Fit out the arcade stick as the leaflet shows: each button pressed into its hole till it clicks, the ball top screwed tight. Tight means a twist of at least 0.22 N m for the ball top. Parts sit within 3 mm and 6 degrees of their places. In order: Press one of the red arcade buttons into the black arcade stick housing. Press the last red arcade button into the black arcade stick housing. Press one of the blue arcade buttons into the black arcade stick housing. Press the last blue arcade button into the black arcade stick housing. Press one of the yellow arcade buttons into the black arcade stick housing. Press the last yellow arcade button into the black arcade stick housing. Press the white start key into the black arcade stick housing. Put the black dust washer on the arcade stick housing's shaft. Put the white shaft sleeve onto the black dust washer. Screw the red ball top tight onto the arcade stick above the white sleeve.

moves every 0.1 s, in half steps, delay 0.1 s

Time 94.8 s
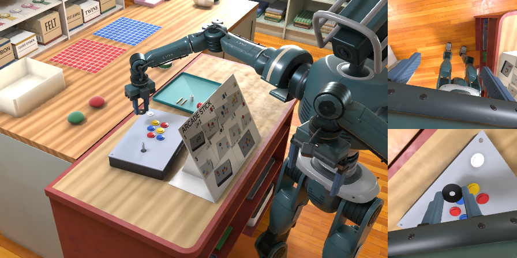C537 R451753602499600501580500560034e522678618 L572677433499600500434500575110e633654402

R517494392
R517498392
R516500396
R517506402
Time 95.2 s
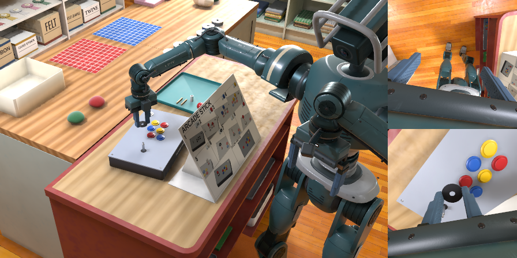C537 R455752580500600501580500560034e520680615 L572677433499600500434500575110e633654402

R513510412499500502500
R510516435
R506518461
R504514483
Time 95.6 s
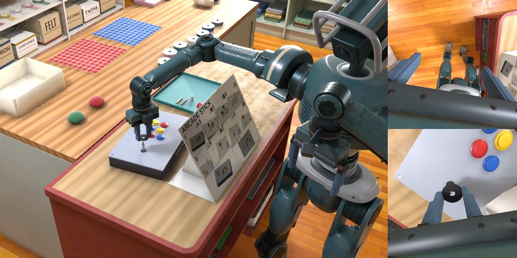C537 R457754564499600500580501560034e515684610 L572677433499600500434500575110e633654402

hold
hold
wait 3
R500500503
hold
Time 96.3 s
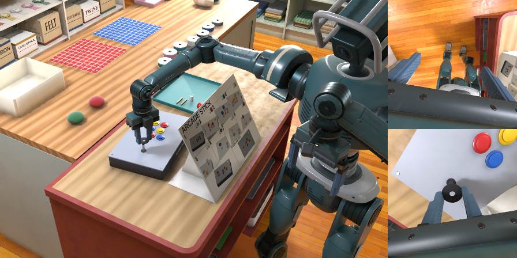C537 R457755562499600500580501560034e514685609 L572677433499600500434500575110e633654402

hold
R500500500
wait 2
R496502499
R493502499
R496504499
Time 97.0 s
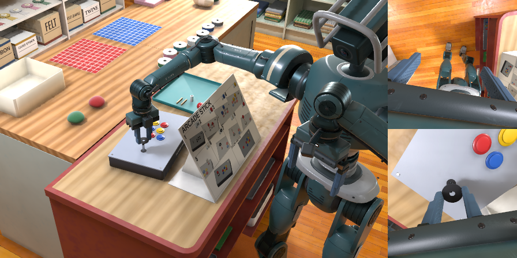C537 R457756562499600500580501560034e514685609 L572677433499600500434500575110e633654402

R498508499
R500516500
R502520501
R502522501
